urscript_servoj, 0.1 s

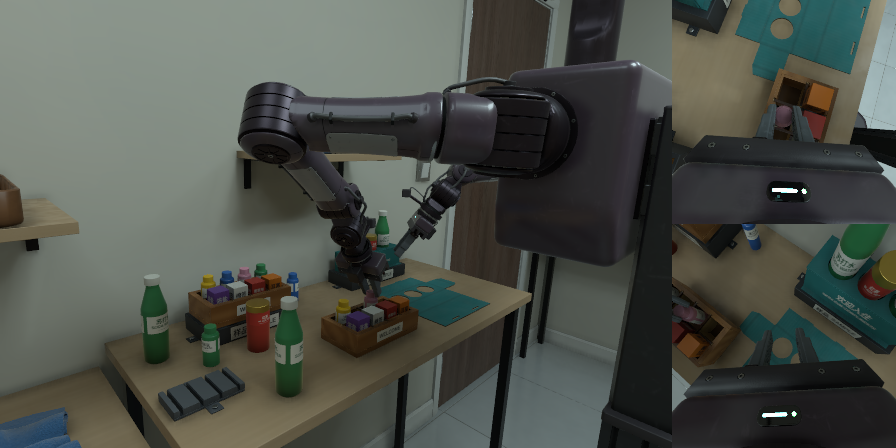R joints 62 62 -74 109 -50 -14 -97, 537 -165 145, 42 39 -82, 68 -73 0, 33. L joints 94 43 -122 110 -28 0 -103, 454 38 98, 13 -54 -83, -97 -24 0, 22. Torso joints 821. Base. Camera -181 748 458, 72 -66 -20, -67 -74 3
servoj([1.0791, 1.0739, -1.2854, 1.9006, -0.8651, -0.2359, -1.6950]) # right
rq_move(179) # right
servoj([1.6343, 0.7419, -2.1301, 1.9185, -0.4920, 0.0020, -1.7998]) # left
rq_move(203) # left
set_torso([0.821])
set_base([0.000, 0.000, 0.0000])

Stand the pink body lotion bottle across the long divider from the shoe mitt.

servoj([1.0792, 1.0726, -1.2856, 1.8983, -0.8655, -0.2352, -1.6956]) # right
servoj([1.6327, 0.7404, -2.1300, 1.9135, -0.4920, 0.0055, -1.8003]) # left
rq_move(177) # left
set_base([0.000, 0.000, 0.0002])
